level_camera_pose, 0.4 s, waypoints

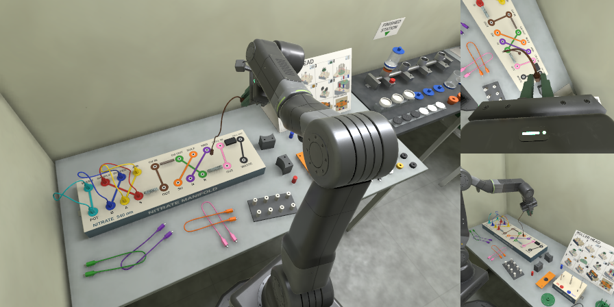R 79 619 680, -35 89 29, 0 -31 95, 14. Base. Camera 1009, 4 80 60, 100 -5 0
R520655420465589529500469595014 B500500500

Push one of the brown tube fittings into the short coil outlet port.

R504655386439578515497479598000
